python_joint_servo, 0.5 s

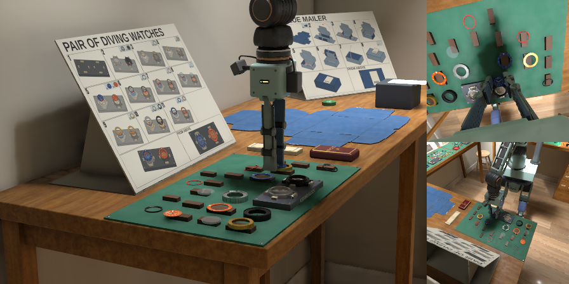R joints -14 38 -21 108 20 39 -17, 505 -22 59, 0 -1 -100, -2 -100 1, 30. Torso joints 436. Base. Camera 89 1231 399, 39 -89 -23, -92 -39 -2
arm.servo_j([-0.251, 0.655, -0.369, 1.876, 0.348, 0.672, -0.299])
arm.gripper.move(0.030)
torso.move(0.436)
base.move(0.000, 0.000, 0.000)

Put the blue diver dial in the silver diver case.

arm.servo_j([-0.438, 0.621, -0.365, 1.961, 0.355, 0.636, -0.168])
arm.gripper.move(0.027)
